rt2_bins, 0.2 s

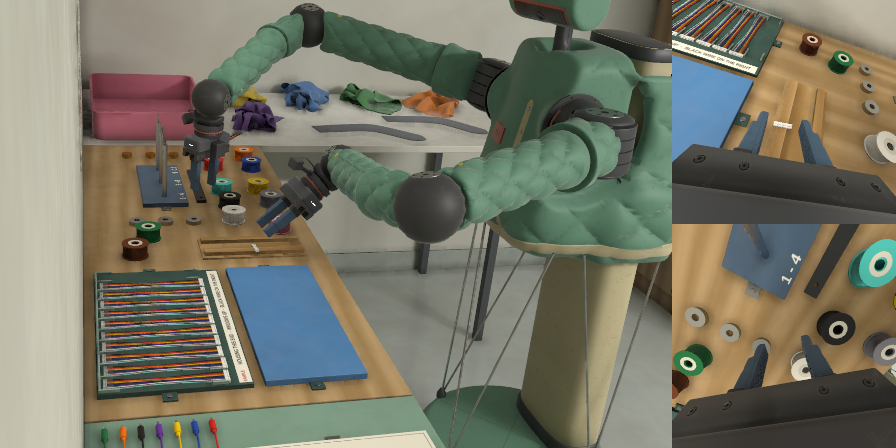R 822 -212 863, 5 -5 -100, -76 -65 0, 47. L 716 31 849, 77 8 -64, 10 -99 0, 44. Base. Camera 1077 1687 1545, -28 -89 -37, -96 26 9

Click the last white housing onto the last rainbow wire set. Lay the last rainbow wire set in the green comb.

0 118 84 128 130 130 103 136 128 127 127 128 129 129 154 128 128 128
